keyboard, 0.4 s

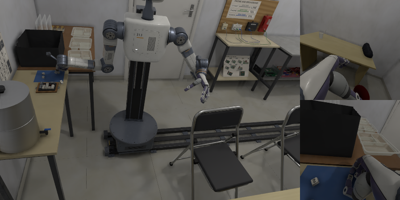R -596 934 1414, -46 88 5, 10 0 99, 9, tips 18 30 106, 18 64 108, 7 43 74, -10 40 66, -21 39 60. L 339 680 950, -60 56 -57, -65 7 76, 96, tips 15 12 123, 21 -106 124, 4 -106 125, -13 -107 122, -28 -104 102. Base. Camera 955, 8 62 78, 99 -13 0

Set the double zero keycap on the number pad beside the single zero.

R> d4 f14 w8 x1
